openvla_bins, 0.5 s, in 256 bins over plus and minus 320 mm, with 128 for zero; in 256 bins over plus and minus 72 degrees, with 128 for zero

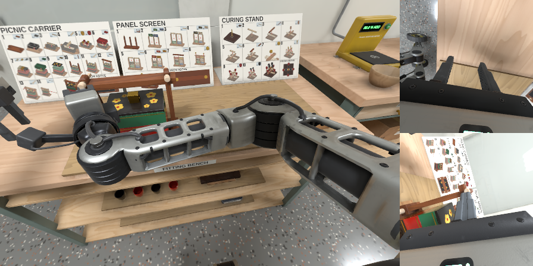R -259 -84 372, -57 -59 57, 7 -72 -69, 0. L -488 -13 446, 0 69 72, -17 -71 68, 52. Base. Head -10 46. Camera 445, 0 -69 -72

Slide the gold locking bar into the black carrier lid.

160 134 138 79 139 161 65 128 128 128 128 128 128 121 128 128 128 128 128
